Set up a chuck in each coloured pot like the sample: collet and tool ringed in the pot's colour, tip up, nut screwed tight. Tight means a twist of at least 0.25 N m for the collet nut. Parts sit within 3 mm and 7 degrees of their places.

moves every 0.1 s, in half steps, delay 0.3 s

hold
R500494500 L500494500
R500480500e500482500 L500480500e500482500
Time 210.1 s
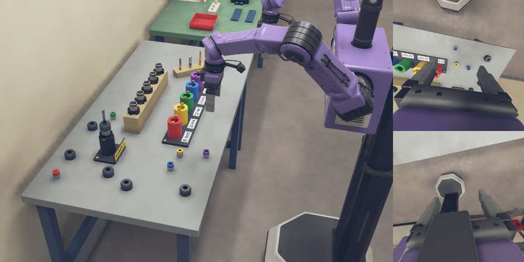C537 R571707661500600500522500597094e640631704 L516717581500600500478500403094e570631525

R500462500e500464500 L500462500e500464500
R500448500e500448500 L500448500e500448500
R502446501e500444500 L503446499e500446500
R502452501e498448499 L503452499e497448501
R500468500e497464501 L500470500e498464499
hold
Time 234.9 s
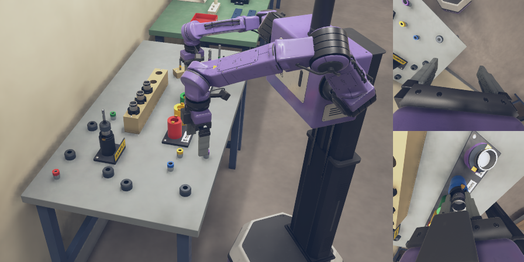C537 R496753687500600500589500546032e577694709 L502706508500600500534500406094e578620489

R500514500
R500518500e501512496
Re503512497
R501504498
hold
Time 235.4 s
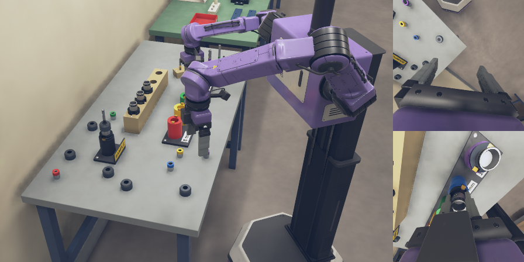C537 R496755686500600500589500546032e577695709 L502706508500600500534500406094e578620489

hold
R501500498501500503516
hold
R500500500500500500500
hold
hold
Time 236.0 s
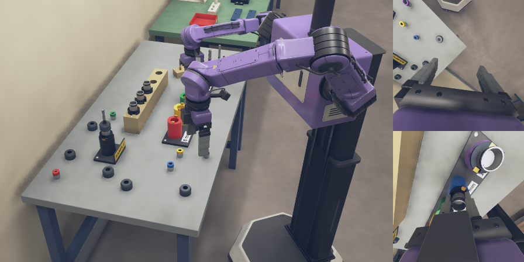C537 R496756686500600500589500546033e577696709 L502706508500600500534500406094e578620489

hold
R502496501
R503470499
R497442497500502500500
R469424491500512500500
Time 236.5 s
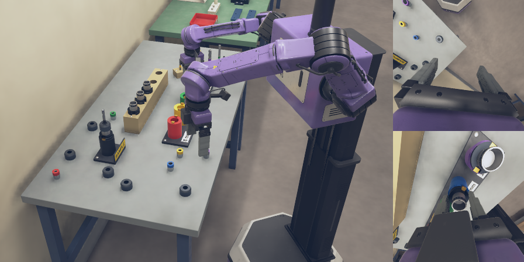C537 R496757686500600500589500546048e577696709 L502706508500600500534500406094e578620489

R436426484500528500503
R397442475500546500500
R371462469500560500508
R358482465500568500500
R354494463502572501500
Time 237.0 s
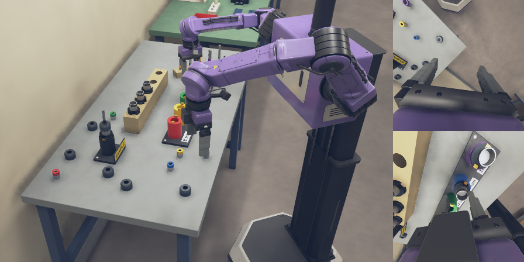C537 R492746685500600500591500540048e572691711 L503705508500600500534500406094e578620489

R358504465501570503500
R366512467501562503500
R391520473501548504500
R422524482501532504500
R457520491501518504500
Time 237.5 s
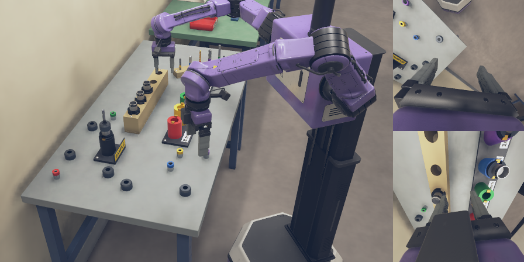C537 R463741678501600500600499494056e541673706 L502706508500600500534500406094e578620489

R482512499
R496504501499502502500
hold
hold
hold
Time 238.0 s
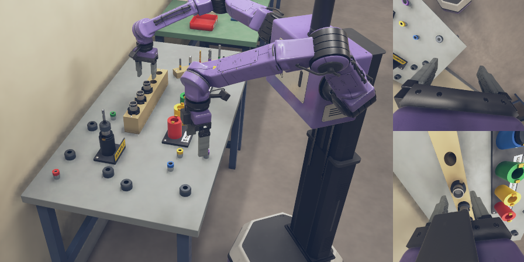C537 R447745674500600501595500470056e525666695 L502706508500600500534500406094e578620489

hold
hold
R499500502
hold
hold
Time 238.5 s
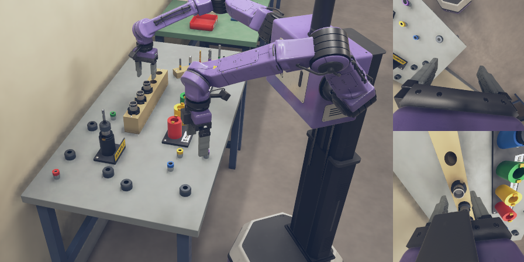C537 R447745674500600500595501470056e525666695 L502706508500600500534500406094e578620489

hold
R501530498500500500497
R501558496500500500493
R501572496
R499562497
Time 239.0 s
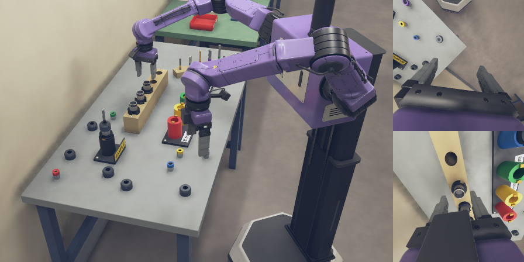C537 R447745674500600500595501470054e525666695 L502706508500600500534500406094e578620489

R498540499
R500520500
R502506501
hold
R500500500
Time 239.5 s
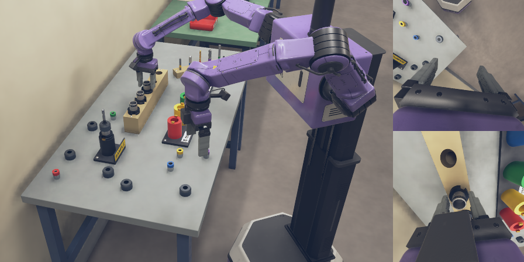C537 R447758674500600500595500470049e522668692 L502706508500600500534500406094e578620489

R498500499500500500460
R498500499500500500460
R500500500500500500469
hold
R500494500
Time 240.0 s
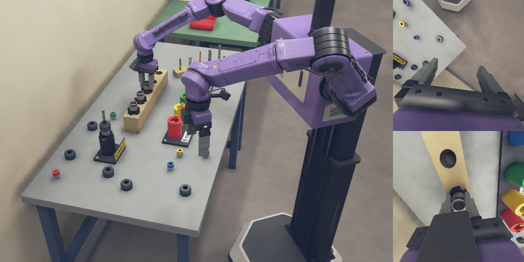C537 R447758674500600500595500470032e521668692 L502706508500600500534500406094e578620489

R500468500500492500500
R500436500500484500500
R501404498500476500500
R508390496500470500500
R536400490500466500500
R568420483500462500500
